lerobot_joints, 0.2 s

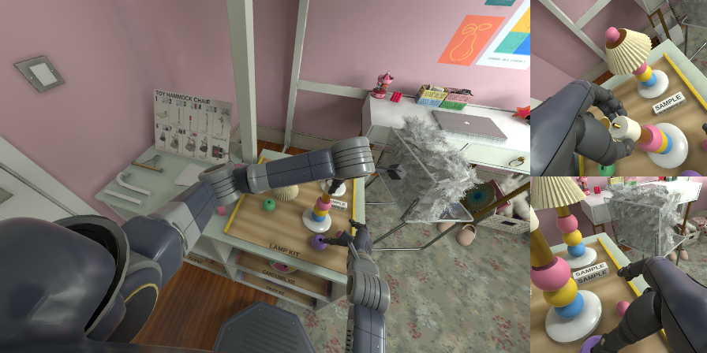R joints 31 -27 -34 117 -16 -37 55, 432 -122 89, 50 45 -74, 73 -67 9, 96, tips 15 -12 123, 24 104 125, 6 106 125, -10 40 66, -22 39 60. L joints -2 66 -63 87 25 -104 69, 498 -48 232, 0 -1 -100, -100 -7 0, 28, tips 16 -23 124, 24 -67 125, 6 -65 125, -10 -40 64, -21 -39 58. Torso joints 577. Base. Camera 93 35 677, 63 20 -75, 31 -95 1
{"right_j1.pos": 31.3, "right_j2.pos": -26.5, "right_j3.pos": -33.7, "right_j4.pos": 116.8, "right_j5.pos": -16.3, "right_j6.pos": -36.8, "right_j7.pos": 54.9, "right_grip.pos": 100, "right_thumb_x.pos": 14.7, "right_thumb_y.pos": -12.3, "right_thumb_z.pos": 123.0, "right_index_x.pos": 23.7, "right_index_y.pos": 103.7, "right_index_z.pos": 125.0, "right_middle_x.pos": 6.1, "right_middle_y.pos": 106.3, "right_middle_z.pos": 125.4, "right_ring_x.pos": -9.8, "right_ring_y.pos": 40.1, "right_ring_z.pos": 65.7, "right_little_x.pos": -21.6, "right_little_y.pos": 38.9, "right_little_z.pos": 59.8, "left_j1.pos": -1.8, "left_j2.pos": 65.9, "left_j3.pos": -62.8, "left_j4.pos": 87.4, "left_j5.pos": 24.8, "left_j6.pos": -103.9, "left_j7.pos": 69.0, "left_grip.pos": 30, "left_thumb_x.pos": 15.7, "left_thumb_y.pos": -22.6, "left_thumb_z.pos": 124.2, "left_index_x.pos": 23.6, "left_index_y.pos": -66.9, "left_index_z.pos": 124.8, "left_middle_x.pos": 6.3, "left_middle_y.pos": -65.1, "left_middle_z.pos": 124.6, "left_ring_x.pos": -9.7, "left_ring_y.pos": -39.9, "left_ring_z.pos": 64.1, "left_little_x.pos": -21.2, "left_little_y.pos": -38.8, "left_little_z.pos": 58.0, "t1.pos": 576.8, "forward.pos": 0.0, "left.pos": 0.0, "turn_left.pos": 0.0}

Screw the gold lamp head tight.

{"right_j1.pos": 31.3, "right_j2.pos": -26.5, "right_j3.pos": -33.6, "right_j4.pos": 116.9, "right_j5.pos": -16.1, "right_j6.pos": -36.9, "right_j7.pos": 54.9, "right_grip.pos": 100, "right_thumb_x.pos": 14.8, "right_thumb_y.pos": -12.3, "right_thumb_z.pos": 123.0, "right_index_x.pos": 24.1, "right_index_y.pos": 105.3, "right_index_z.pos": 124.9, "right_middle_x.pos": 6.2, "right_middle_y.pos": 106.5, "right_middle_z.pos": 125.4, "right_ring_x.pos": -10.3, "right_ring_y.pos": 40.4, "right_ring_z.pos": 65.6, "right_little_x.pos": -21.7, "right_little_y.pos": 39.0, "right_little_z.pos": 59.5, "left_j1.pos": 7.2, "left_j2.pos": 64.3, "left_j3.pos": -62.5, "left_j4.pos": 91.5, "left_j5.pos": 35.9, "left_j6.pos": -89.4, "left_j7.pos": 43.0, "left_grip.pos": 13, "left_thumb_x.pos": 15.4, "left_thumb_y.pos": -33.2, "left_thumb_z.pos": 122.3, "left_index_x.pos": 22.6, "left_index_y.pos": -62.9, "left_index_z.pos": 123.8, "left_middle_x.pos": 6.3, "left_middle_y.pos": -61.7, "left_middle_z.pos": 123.4, "left_ring_x.pos": -9.7, "left_ring_y.pos": -39.9, "left_ring_z.pos": 61.1, "left_little_x.pos": -20.2, "left_little_y.pos": -39.8, "left_little_z.pos": 55.0, "t1.pos": 576.7, "forward.pos": -0.1, "left.pos": 0.2, "turn_left.pos": 0.0}
